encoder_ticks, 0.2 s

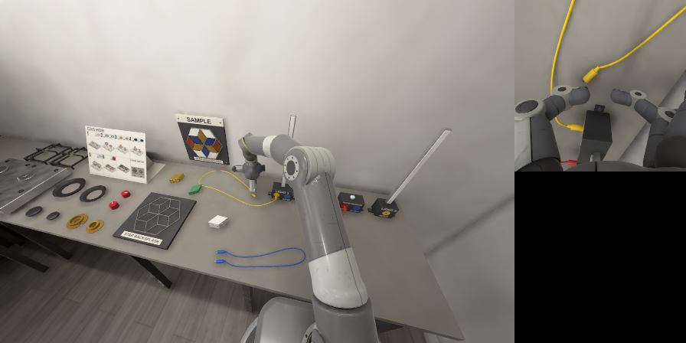R joints -18 51 20 69 -43 77 11, 660 314 56, 1 -7 -100, 99 13 0, 29, tips 0 -27 158, 30 125 157, 0 25 160, -30 125 157. Torso joints 755. Base. Camera 22 173 752, 73 14 -66, 19 -98 0
1845,2628,2277,2831,1557,2926,2175,29,0,-27,158,30,125,157,0,25,160,-30,125,157,755,0,0,2048

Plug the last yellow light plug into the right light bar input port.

1844,2629,2272,2839,1570,2913,2219,29,0,-27,158,30,124,157,0,25,160,-30,125,157,755,0,0,2048
